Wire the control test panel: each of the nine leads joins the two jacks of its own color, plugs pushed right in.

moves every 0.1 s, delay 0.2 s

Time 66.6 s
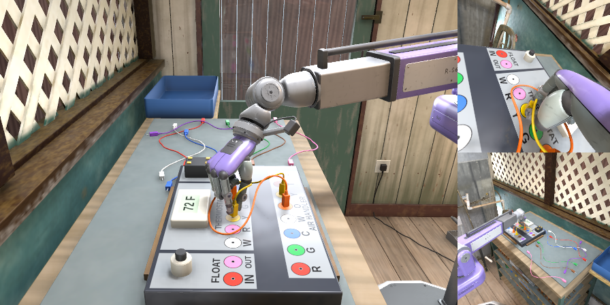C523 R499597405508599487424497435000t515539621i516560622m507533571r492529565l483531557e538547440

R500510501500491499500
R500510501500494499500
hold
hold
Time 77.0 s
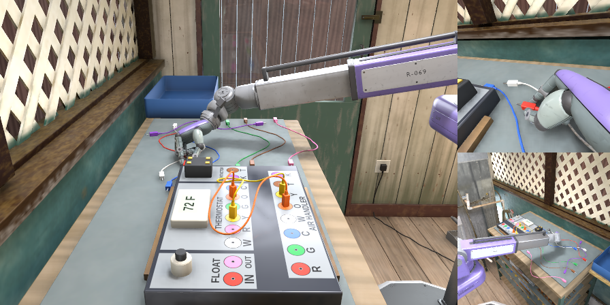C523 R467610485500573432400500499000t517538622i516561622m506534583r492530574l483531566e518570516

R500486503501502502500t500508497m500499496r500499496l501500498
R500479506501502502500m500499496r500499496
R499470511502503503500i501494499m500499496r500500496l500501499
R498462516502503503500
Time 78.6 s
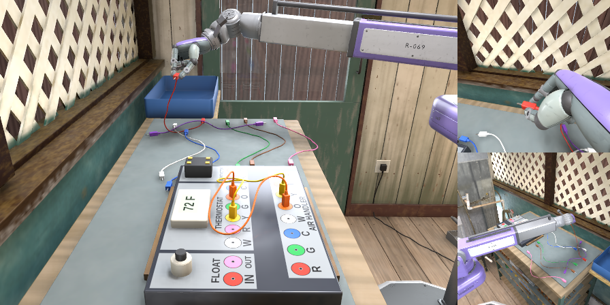C523 R460552515478577440402483514000t516539622i516562622m507533571r492529565l483531557e521522535

R495453525504504505500
R496453524504504505500
R495451520504504506500
R495452516504503506500
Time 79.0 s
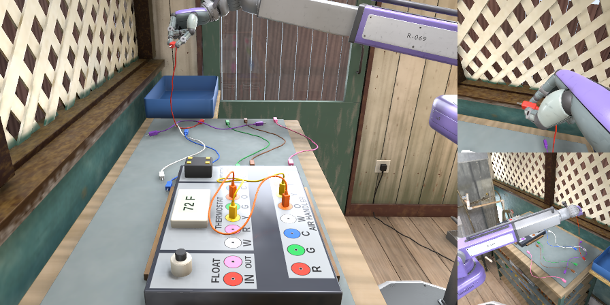C523 R456529528469579447405475518000t516540622i516562622m507533570r492529565l483531557e521502544

R495453511505503505500
R494454506505503505500
R494457499505503505500
R494463493505502505500
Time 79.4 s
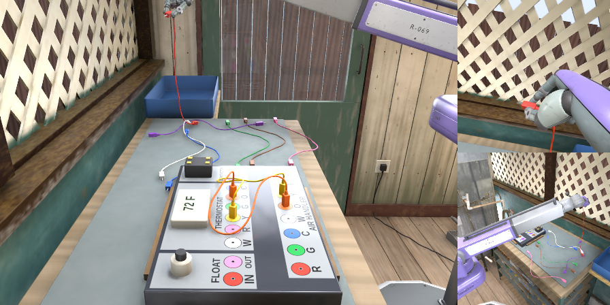C523 R454512534462579453408467520000t516540622i516562622m507533570r492529565l483531557e521490546

R493471486504500504500
R492479480504499503500
R492487474505498502500
R492492468505498501500
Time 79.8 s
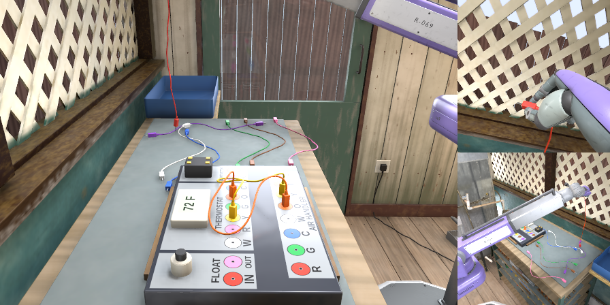C523 R450496532456580459410460520000t516540622i516562622m507533570r492529565l483531557e519477541

R491496463504497501500t502513495i502487497m500500499
R491498458504497501500t501508497i501493498l500500499
R491499454505497501500t501507498i501493499m500500501l500500501
R492499450505497501500
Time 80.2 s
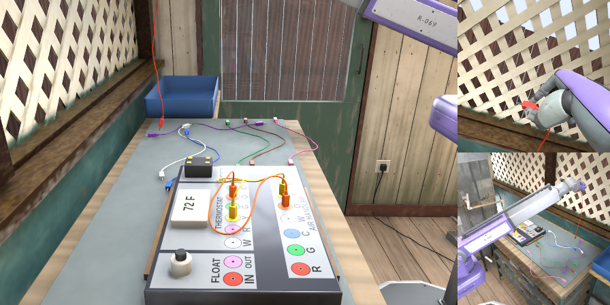C523 R446493519456582463411457514000t516540622i516563622m507533570r492529565l483531557e515474529

R492499448504497501500m500500502l501500502
R492498447505497501500l501500502
R493498447505497502500
R494498447505497502500
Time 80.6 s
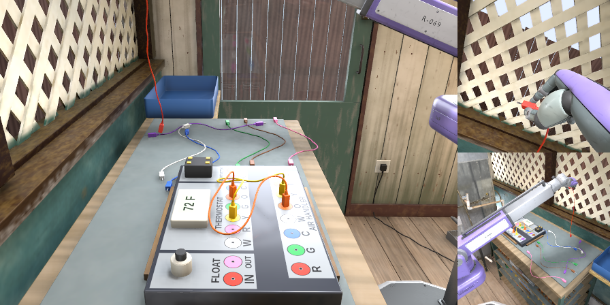C523 R442493498456584467411456507000t516539622i516563622m507533571r492529564l483531557e511474511

R496499448505497501500
R497499450506497501500
R500501451506497501500
R503503452506497501500
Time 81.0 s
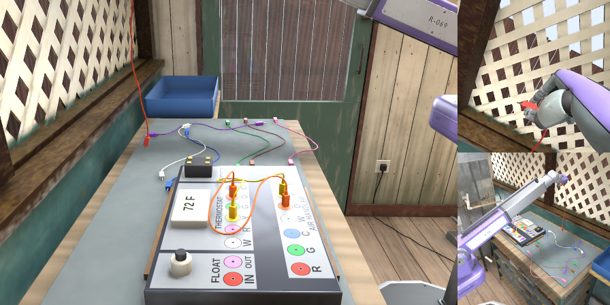C523 R438493475456585472411454499000t517539622i516562622m507533572r492529564l483531558e508473491

R505508455507497501500t500509496m500500501r499500500l501500502
R508514455508497500500
R510521457508497499500t500508497
R513525459508497498500
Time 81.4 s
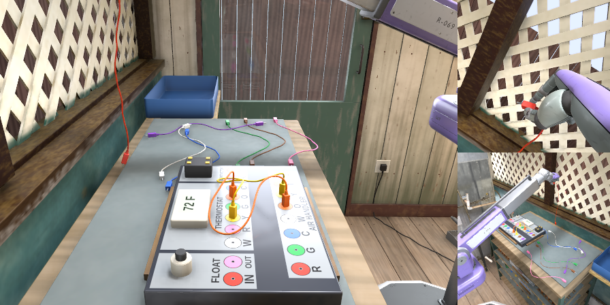C523 R439495454456587479412453491000t517539622i516562622m507533572r492529565l483531558e508474472

R516529461508497497500t501510496i501491498m500500499r500500498l501500500
R519532462509498496500t501509497i501493499
R521534463509498496500t501510496i501491498m500500498
R522533464509498496500t501512495i502489497r500500498l501500500
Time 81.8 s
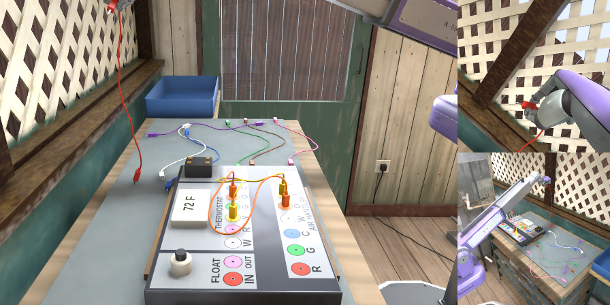C523 R444506436459590488411457482000t516539622i516562622m507533573r492529566l483531558e512481455

R524534465509498496500t501513494i502488497
R525534466510498497500t501515494i502486497m500500499l501500500
R526534467510498497500t501516493i502484495
R526533467510498496500i502483495
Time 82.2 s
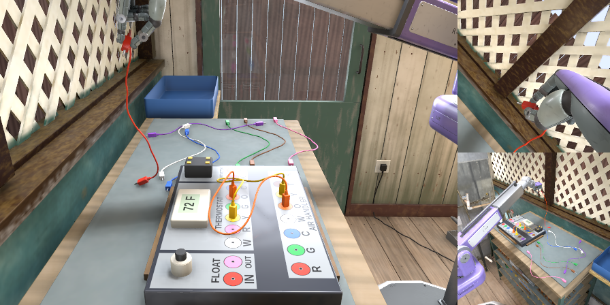C523 R453522420464593500410465474000t517540622i516563622m507533571r492529565l483531558e519491438

R526534467511499496500
R526534467511499497500
R526534467511499497500
R527534467511500497500
